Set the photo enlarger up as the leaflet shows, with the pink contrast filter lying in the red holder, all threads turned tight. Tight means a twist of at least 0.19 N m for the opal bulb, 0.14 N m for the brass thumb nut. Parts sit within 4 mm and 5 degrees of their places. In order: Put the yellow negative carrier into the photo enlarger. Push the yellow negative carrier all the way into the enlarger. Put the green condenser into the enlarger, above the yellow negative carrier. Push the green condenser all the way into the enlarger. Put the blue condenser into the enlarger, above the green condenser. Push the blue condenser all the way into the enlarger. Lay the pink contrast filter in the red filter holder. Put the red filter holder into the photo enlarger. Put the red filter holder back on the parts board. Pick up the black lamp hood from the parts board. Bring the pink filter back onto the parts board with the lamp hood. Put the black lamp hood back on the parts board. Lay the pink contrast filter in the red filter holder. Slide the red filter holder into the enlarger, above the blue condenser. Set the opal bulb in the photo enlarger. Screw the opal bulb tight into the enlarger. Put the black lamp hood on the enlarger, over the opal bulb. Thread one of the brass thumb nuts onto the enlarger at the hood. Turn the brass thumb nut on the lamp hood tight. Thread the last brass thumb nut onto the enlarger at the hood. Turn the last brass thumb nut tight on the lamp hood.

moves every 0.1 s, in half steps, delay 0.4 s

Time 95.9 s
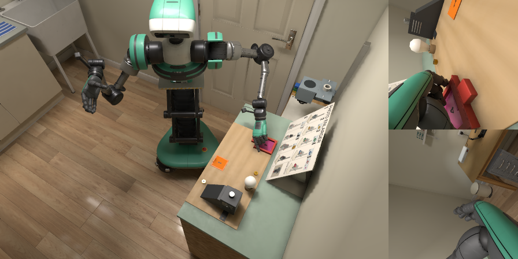C554 R392688430564484425436543436096t515488623i521606624m504606625r487607622l472604602e369765510 L584800443545586475549500587072t515512623i514394623m506456574r490460566l479461559e592737555

Lt500492501
Lt501498501i501502501
Lt502485503i501516505m500501499r500500499l500500499
Lt502470502i502531505m500500497r500500497l500500497
Lt502475502i501524505
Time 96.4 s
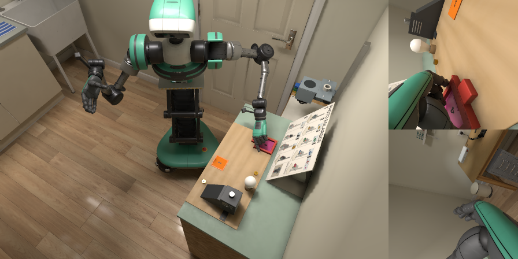C554 R392688430564484425436543436096t515488623i521606624m504606625r487607622l472604602e369765510 L584799443545586475549500587066t514506624i514394623m506456574r490460566l479461559e592737555

Lt503474501i502525504m500500497r500500497
L502504500t503473501i502526504m500500497r500500497l501499498
L502502500t502472501i502528504m500500497l501499498e504490499
Lt503470501i502528504m500500497r500500497l501499498e504490499
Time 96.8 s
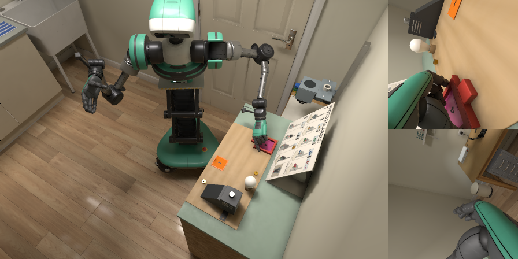C554 R392688430564484425436543436096t515488623i521606624m504606625r487607622l472604602e369765510 L584799443545586475549500587063t513505625i514397624m506456573r490460565l479461558e592737555

L502502502t502469501i501529504m500500497r500499498l500499498
Lt502468500i502530503m500500497r500499498
Lt502467500i502532504r500499498l500499498
Lt502466500i502534504m500499498r500499498
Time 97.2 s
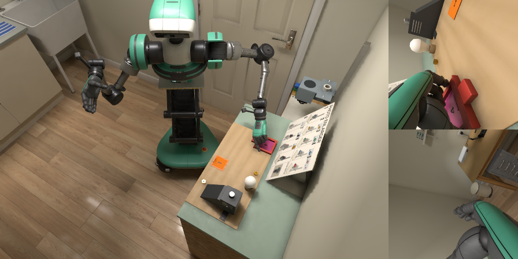C554 R392688430564484425436543436096t515488623i521606624m504606625r487607622l472604602e369765510 L584799443545586475549500587062t514504625i514398625m506456568r490460561l479460555e593736555

L502498500t503464499i502534503
L502492500t502464499i502536503r500499499e504488501
L502478500t502462499i502538503m500500499e506480501
L500462500e506476501
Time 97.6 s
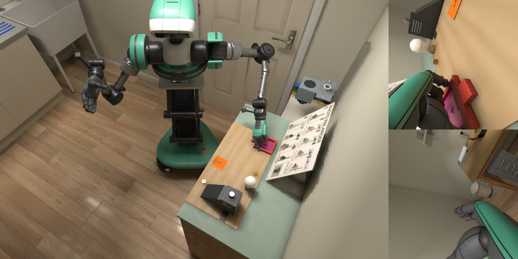C554 R392688430564484425436543436096t515488623i521606624m504606625r487607622l472604602e369765510 L584799443545586475549500587062t514503625i514398625m506456565r490459558l479459553e592736555

L500448502t502460498i502538502m500500499r499499499l500499499e505472505
L498438502e506466503
L500444500e505470505
L500460500
